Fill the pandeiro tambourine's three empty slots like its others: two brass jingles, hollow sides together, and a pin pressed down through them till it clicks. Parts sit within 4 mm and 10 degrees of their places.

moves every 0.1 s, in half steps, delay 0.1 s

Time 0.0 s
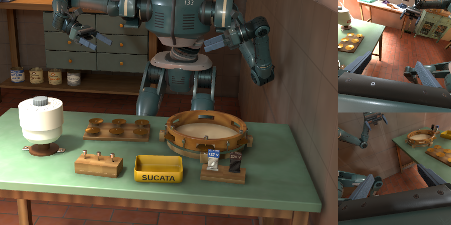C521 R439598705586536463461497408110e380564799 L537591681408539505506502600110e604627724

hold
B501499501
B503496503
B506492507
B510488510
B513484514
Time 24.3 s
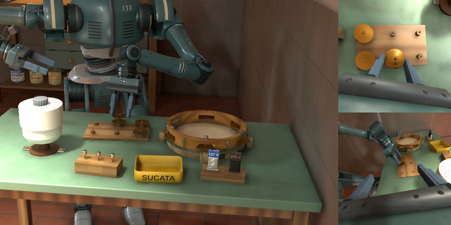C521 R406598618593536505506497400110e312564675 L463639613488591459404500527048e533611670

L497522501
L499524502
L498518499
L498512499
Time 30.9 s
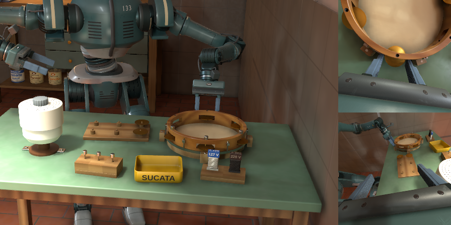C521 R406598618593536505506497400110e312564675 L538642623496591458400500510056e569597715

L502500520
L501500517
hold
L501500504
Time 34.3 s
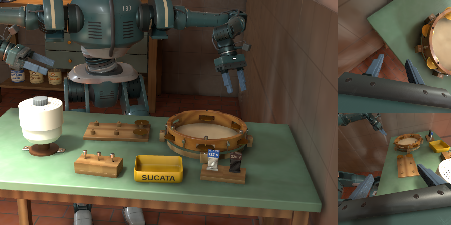C521 R406598618593536505506497400110e312564675 L568623647527589463420500441055e574574738

L532494517499476497500
L524496512500484500500
L512498508500492500500
L503498503500496500500
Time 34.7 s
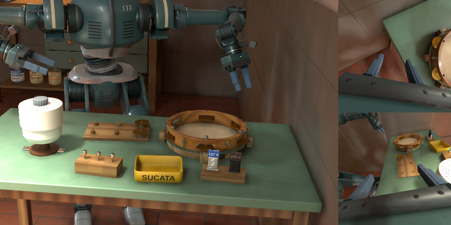C521 R406598618593536505506497400110e312564675 L574622650533588467430500429055e573571741

hold
hold
R518510495500502506460
R540522492502506513460
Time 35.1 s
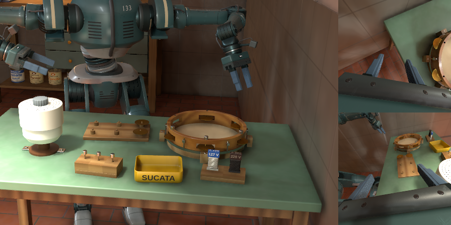C521 R407598618593537505506497400110e312564675 L575622650534588467431500428055e573571741

R560534490505508518460
R570540485504510520461
R579544481503512524500
R586546479504512527500
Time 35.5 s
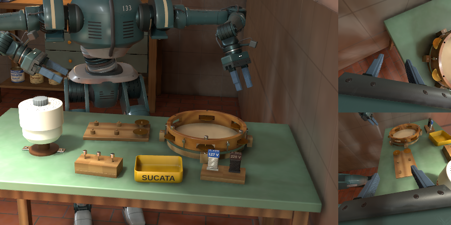C521 R420605615587549501501500400075e315574666 L574622650534588467431500428055e573571741

R591546479505514529500
R589548478503516528500
R588548480503516528500
R588548480503514528500e597532414
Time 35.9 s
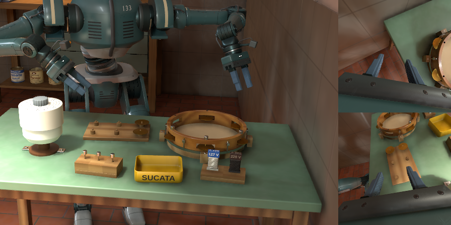C521 R439615612576565495492502400059e328590648 L574622650534588467431500428055e573571741

R588548480503514528500
R586546481503514528500
R586546481504514527500
R588544482504512527500
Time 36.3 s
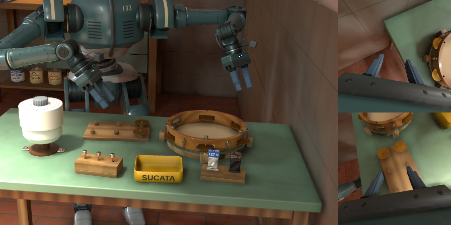C521 R458625608560579491482502402059e350596631 L574622650534588467431500428055e573571741

R580540486503510524500
R569536488502510521500
R552528489503508518500
R540520492502506513500
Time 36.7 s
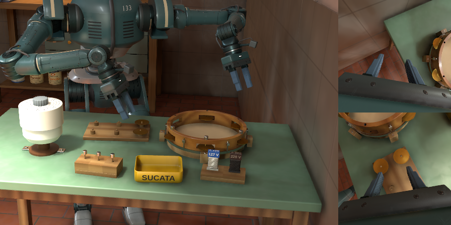C521 R474633605545589489475500403059e374597623 L574622650534588467431500428055e573571741

R522512497500504506500
R509504499499502502500
L500500500
hold
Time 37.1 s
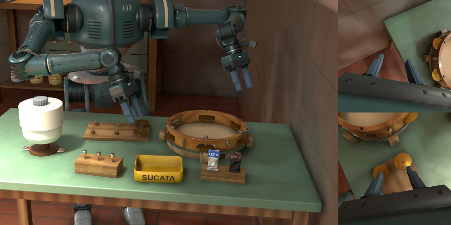C521 R478635604540591488473500404059e382597622 L574622650534588467431500428055e573571741

R501500498
R506504481500498500500
R513510466
R514524463500496500500
R512538470
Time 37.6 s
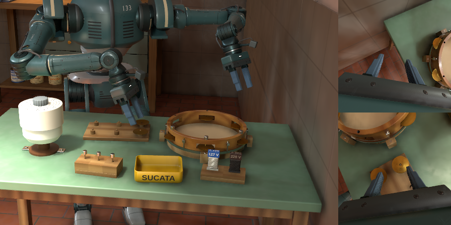C521 R480636601541591489473500404059e384596622 L575622650534588467431500428055e573571741

R506540483
R502530494
R500516500
hold
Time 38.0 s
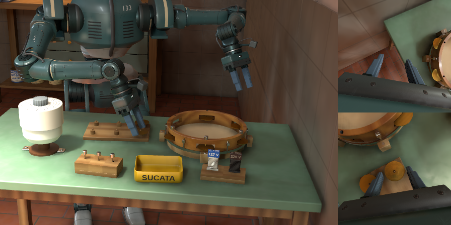C521 R481643596541591489475500403059e387599623 L575622650534588467431500428055e573571741

hold
R500500500500500500487
hold
hold
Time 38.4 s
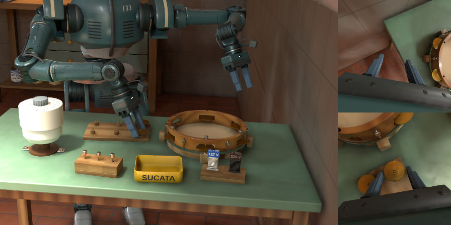C521 R481644596541591489475500403054e387599623 L575622650534588467431500428055e573571741

hold
R500496500
R500484500
R501472504500500500497
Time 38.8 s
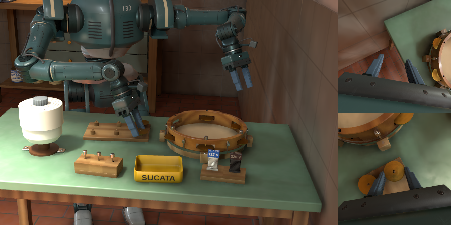C521 R481643597541591489475500403048e387599623 L575622650534588467431500428055e573571741

R500468527
R500474552
R501484568
R501496570
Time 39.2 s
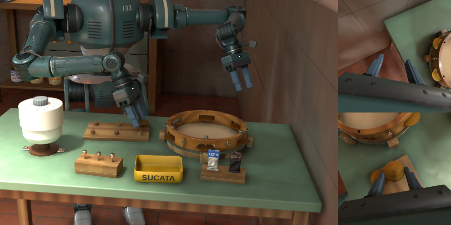C521 R481637604541591489475500403048e385597622 L575622650534588467431500428055e573571741

R501502555
R500502538
R501500517
hold
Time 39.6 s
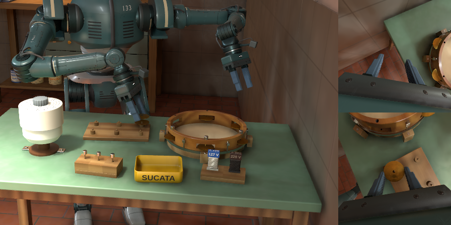C521 R481637614541591489475500403048e384599623 L575622650534588467431500428055e573571741

R500500500
hold
R500502500
R500512500
R500522500
R501524498
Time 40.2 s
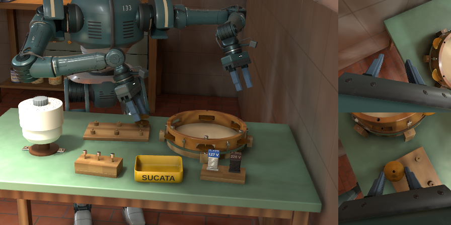C521 R481638615541591489475500403048e384599623 L575622650534588467431500428055e573571741

R501520498
hold
R499510502500500500506
hold
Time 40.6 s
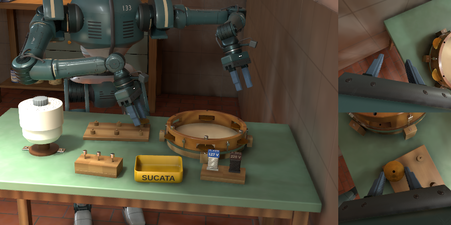C521 R481642614541591489475500403048e384601623 L574622650534588467431500428055e573571741

hold
hold
hold
R496504501
R491508501
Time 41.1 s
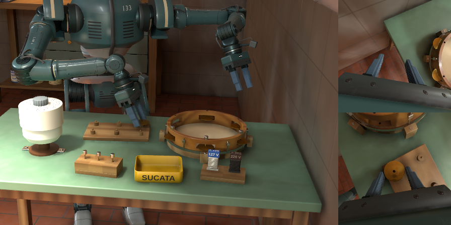C521 R481643615541591489475500403054e384601624 L575622650534588467431500428055e573571741

R491508501
hold
hold
R500500500500500500491
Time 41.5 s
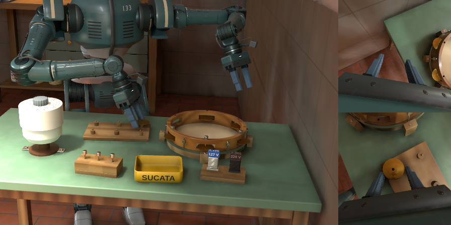C521 R480644615541591489475500403054e383602624 L575622650534588467431500428055e573571741

hold
hold
hold
R500496500
R500482500500500500496
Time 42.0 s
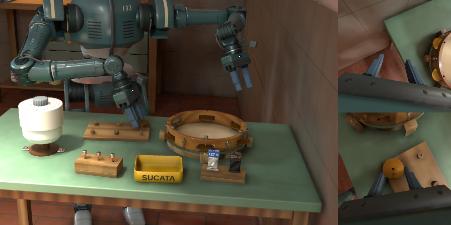C521 R480644615541591489475500403048e383602624 L575622650534588467431500428055e573571741

R504464499500502500500
R521446500500510500500
R540438500500520500500
R557448499500528500500
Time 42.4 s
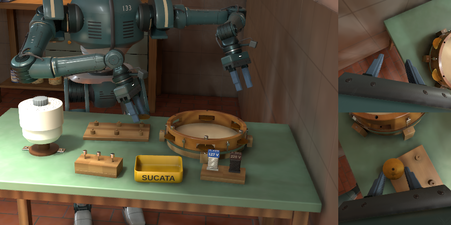C521 R481637615541591488472500404048e385599623 L574622650534588467431500428055e573571741

R563470499500534500500
R565488500498536499500
R561498499498532499500
R542514499500522500500
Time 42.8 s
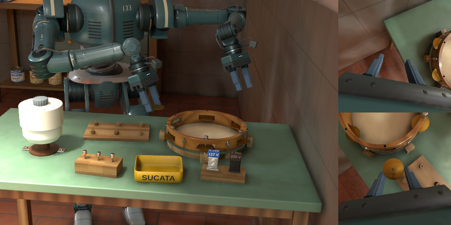C521 R494630615537591479451500413048e400595622 L575622650534588467431500428055e573571741

R519524500500510500500
R506520500498504499500
hold
R500500500500500500500
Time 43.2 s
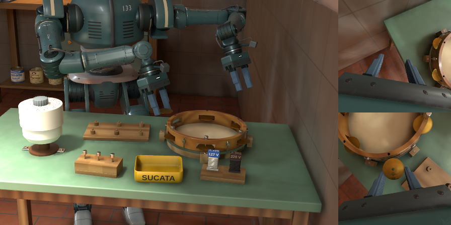C521 R500633615534591475442500419048e407596624 L574622650534588467431500428055e573571741

hold
R498502499
R499518504500498500500
R498534506500496500500
